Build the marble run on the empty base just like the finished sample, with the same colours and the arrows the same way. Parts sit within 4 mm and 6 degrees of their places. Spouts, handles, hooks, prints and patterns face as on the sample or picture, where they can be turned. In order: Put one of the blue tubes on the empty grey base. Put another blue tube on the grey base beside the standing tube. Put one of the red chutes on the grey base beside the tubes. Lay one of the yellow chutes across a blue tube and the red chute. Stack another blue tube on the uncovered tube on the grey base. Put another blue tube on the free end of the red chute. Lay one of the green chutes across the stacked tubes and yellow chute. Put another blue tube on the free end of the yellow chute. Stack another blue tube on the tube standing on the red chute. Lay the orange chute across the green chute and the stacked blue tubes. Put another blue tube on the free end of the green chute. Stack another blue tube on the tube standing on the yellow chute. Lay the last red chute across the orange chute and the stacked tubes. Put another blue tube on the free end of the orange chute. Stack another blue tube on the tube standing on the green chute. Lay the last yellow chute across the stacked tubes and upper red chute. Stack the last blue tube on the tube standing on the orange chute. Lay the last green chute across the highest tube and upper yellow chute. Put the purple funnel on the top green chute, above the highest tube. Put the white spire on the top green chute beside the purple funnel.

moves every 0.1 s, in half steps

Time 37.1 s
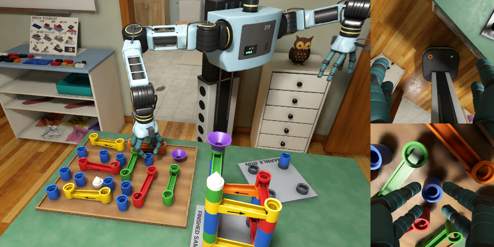C534 R468646425500600500582500558027t519478631i519521631m481522631r481479631e454566496 L641588470500600500416500446112t519566631i519434631m481434631r481566631e681544535

R501510502
R501522502
R503532501e501508488
R501536502e501510488
R501534502t500506500i500495500m500494500r500505500e502512486
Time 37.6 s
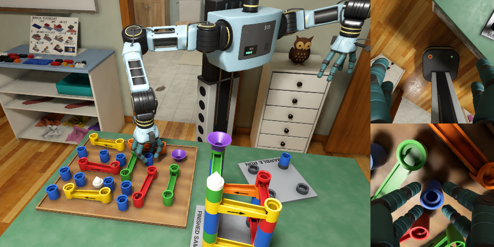C534 R468651425500600500582500558027t519478631i519521631m481522631r481479631e454567494 L641588470500600500416500446112t519566631i519434631m481434631r481566631e681544535

R501524502t500504500i500498500m500498500r500502500
R502516504t500506499i500492498m500492498r500508498
R502508504t500505500i500496500m500495500r500504500
Rt500505500r500504500
R501500502t500504500i500498501m500497501r500503501
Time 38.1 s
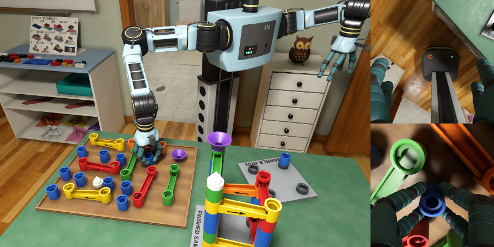C534 R469654425500600500582500558013t519486631i519515631m481514631r481485631e454567493 L641588470500600500416500446112t519566631i519434631m481434631r481566631e681544535

Rt500504500i500497501m500496501r500503501
Rt500499500i500496500m500501500r500504500
Rt500502500i500497499m500496499r500503499
Rt500507497i500490495m500489495r500510495
Rt500512494i500484492m500481491r500516492
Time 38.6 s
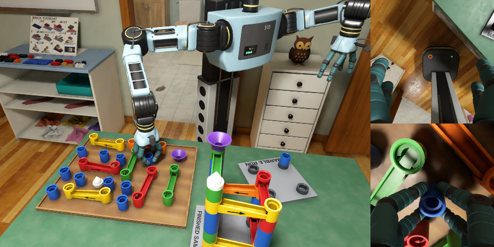C534 R469654425500600500582500558008t519489631i519513630m481512631r481488631e454567493 L641588470500600500416500446112t519566631i519434631m481434631r481566631e681544535

R499494503t500512494i500483492m500481491r500518491
R501482502r500517492
R504462503
R510440502502500499500t499510496
R525422501e499494512
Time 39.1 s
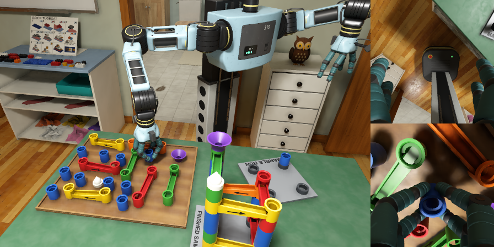C534 R469648425500600500582500558006t519490630i519512630m481511630r481489630e454566495 L641588470500600500416500446112t519566631i519434631m481434631r481566631e681544535

R550410497502502499500e498496510
R580420495
R611444493500504500500
R630472490
R640488489
